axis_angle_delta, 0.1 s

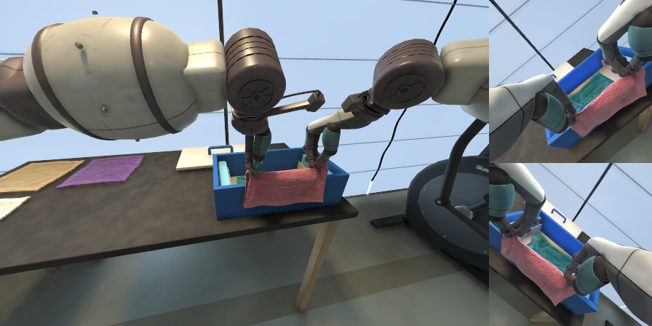R 635 -303 181, 0 -1 -100, 99 14 -1, 0, tips 21 57 149, 32 66 153, 6 68 153. L 640 -122 183, -1 0 -100, -98 18 1, 0, tips 22 -51 152, 29 -72 154, 6 -69 152. Base. Head -11 29. Camera 276 -18 406, 86 -17 -48, -20 -98 0

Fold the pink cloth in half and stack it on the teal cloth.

right position: 1.4 -0.5 -0.4; rotation: -0.01 0.01 -1.00 0.5; thumb: 0.3 2.0 -1.0; index: -0.3 -1.5 -0.7; middle: 0.0 -0.6 -0.3
left position: 1.5 -0.5 -0.4; rotation: 0.00 0.00 -1.00 0.5; thumb: 0.3 -2.7 -1.2; index: 0.0 2.1 -0.9; middle: 0.0 0.6 -0.3
base: 0.0 0.0 0.0
head: -0.1 0.0
